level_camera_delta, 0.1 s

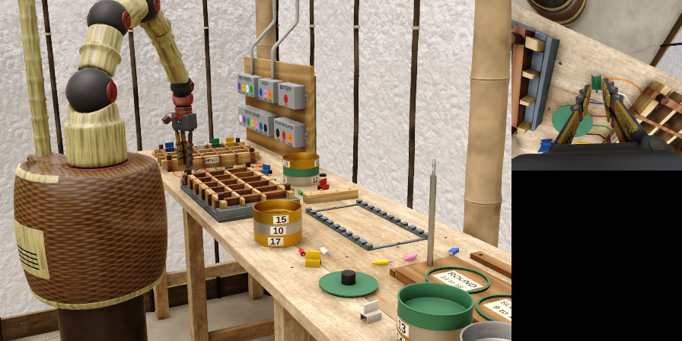R -275 532 2279, 0 100 0, -73 0 69, 24. Base. Camera 605, -1 25 97, 100 3 0

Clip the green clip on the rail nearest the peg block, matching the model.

R501522501501499500476 B500500500
